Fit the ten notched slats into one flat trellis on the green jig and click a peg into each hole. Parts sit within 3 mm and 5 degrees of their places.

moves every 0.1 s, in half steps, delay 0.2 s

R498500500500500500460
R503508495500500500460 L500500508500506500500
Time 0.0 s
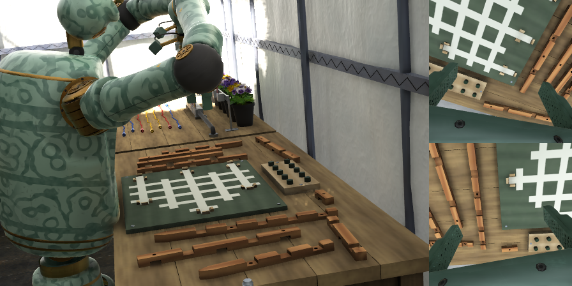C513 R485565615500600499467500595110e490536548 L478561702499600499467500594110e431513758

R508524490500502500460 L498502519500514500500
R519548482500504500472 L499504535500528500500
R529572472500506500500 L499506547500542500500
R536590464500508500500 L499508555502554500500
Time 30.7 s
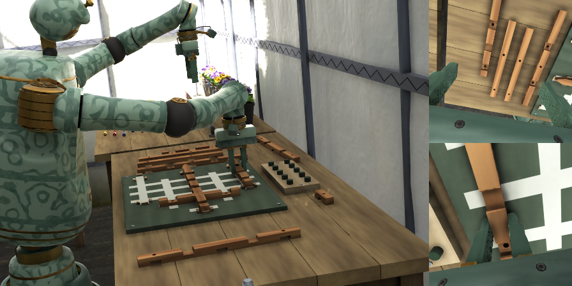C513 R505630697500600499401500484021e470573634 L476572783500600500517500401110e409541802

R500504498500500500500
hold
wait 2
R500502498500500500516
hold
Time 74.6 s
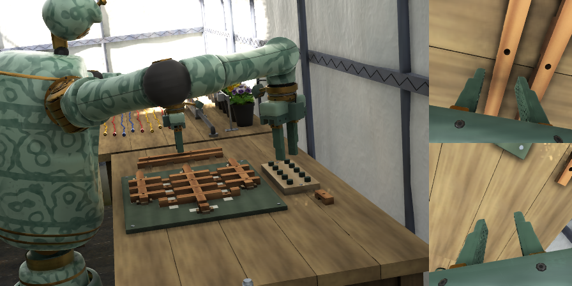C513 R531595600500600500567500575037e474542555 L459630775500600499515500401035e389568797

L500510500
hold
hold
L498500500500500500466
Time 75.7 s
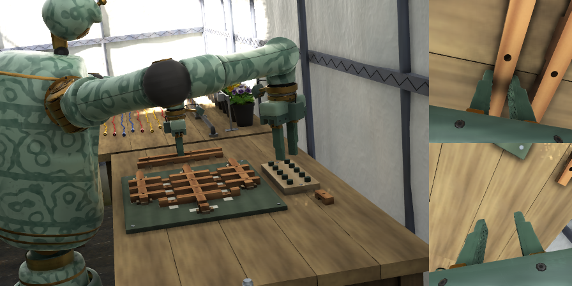C513 R531595600500600500567500575037e474542555 L459634775500600499515500401021e390569797

L507436482500494498500
L513426461500488500500
L519440433500478500500
L528464413500468500500e562480486
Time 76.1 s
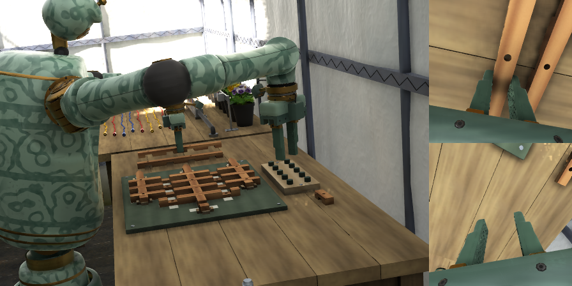C513 R531595600500600500567500575037e474542555 L460624773501600499518499402021e391565797

L530484404500462500500e571484480
L532492404500458500500e573486476
L531498406500456498500
L529498409500454498500
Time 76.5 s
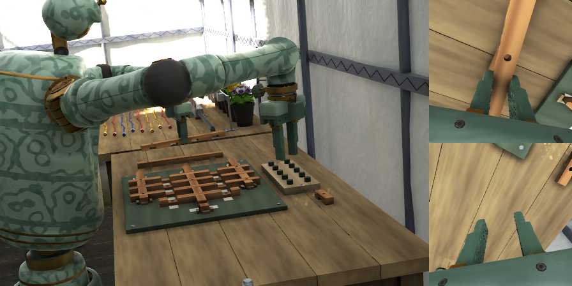C513 R531596600500600500567500575037e474542555 L465618755500600500540500409021e405562793

L527500411498452498500
L528500413498452498500
L528500413498452498500
L528498415500452500500
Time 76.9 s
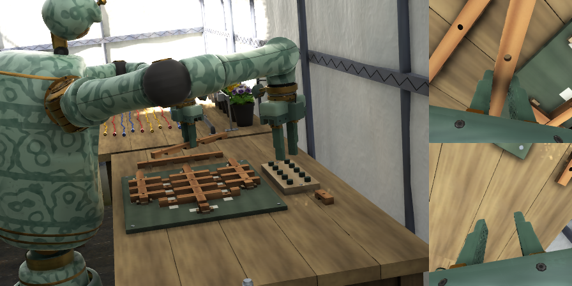C513 R531596600500600500567500575037e474542556 L471618736500600500568500427021e420560786

L528498415500452500500
L528500413500452498500
L525500411500452498500
L527498411498452498500
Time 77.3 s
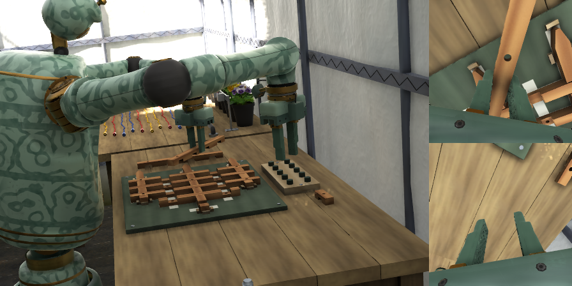C513 R531596600500600500567500575037e474542555 L477618718500600500589501455021e434556774

L529498411498454498500
L529500409500456498500
L529502407500460498500
L529506407500464498500
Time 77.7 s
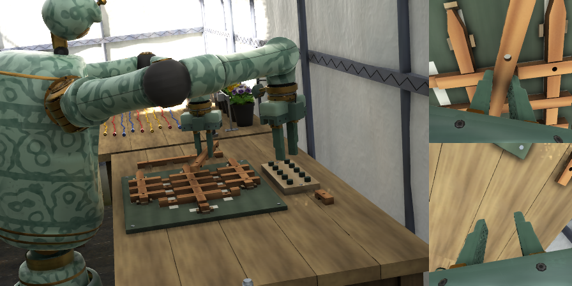C513 R531595600500600500567500575037e474542555 L483618699500600500599500487021e445553758

L527512417498470498500
L521520433498478498500
L514524457500486498500
L508524476500494500500
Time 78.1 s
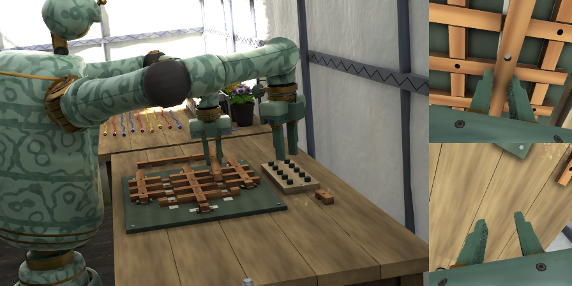C513 R531596600500600500567500575037e474542555 L489620681500600500599500512021e452554741

L504516491
hold
L498500500
hold
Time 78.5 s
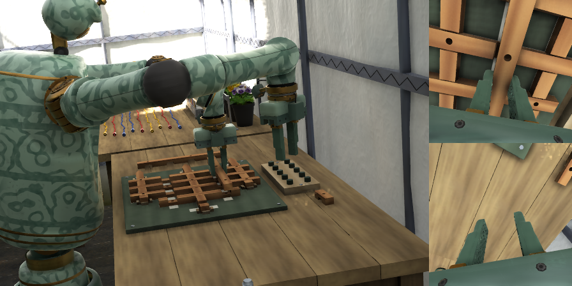C513 R531596600500600500567500575037e474542555 L491624676500600500599500516021e452556737

hold
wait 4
L495508497498500500500
L495516495
L495520495498500500500
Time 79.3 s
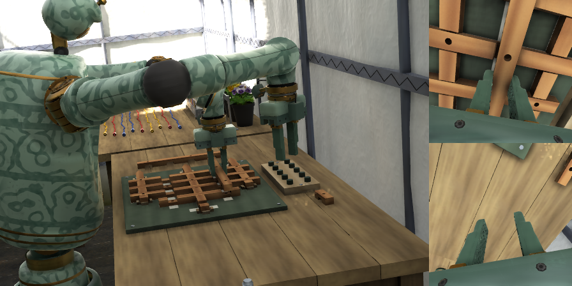C513 R531596600500600500567500575037e474542555 L490624676500600500599500516021e452557738

L500516498
L500516500
L498516500
L498514500
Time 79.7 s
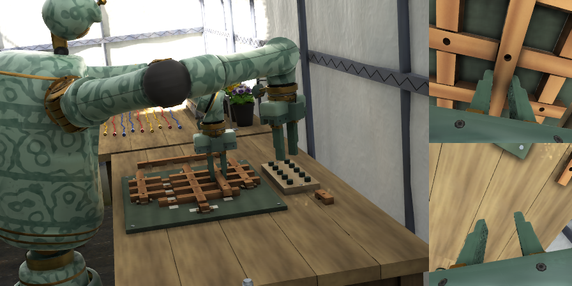C513 R531596600500600500567500575037e474542555 L490628675499600499599501516021e452559737

L500512500
hold
L500508500
hold
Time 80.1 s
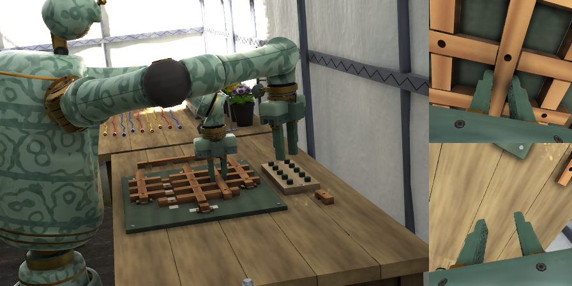C513 R531595600500600500567500575037e474542555 L490631675499600499599501516021e452561737

hold
L500504500
L500502500500500498516
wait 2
L498498500
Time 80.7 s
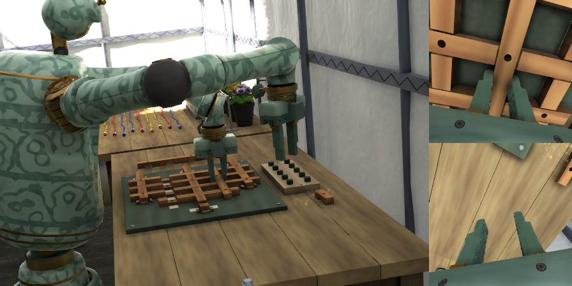C513 R531596600500600500567500575037e474542555 L490631675500600499599501516035e452561737

hold
hold
hold
L500480500
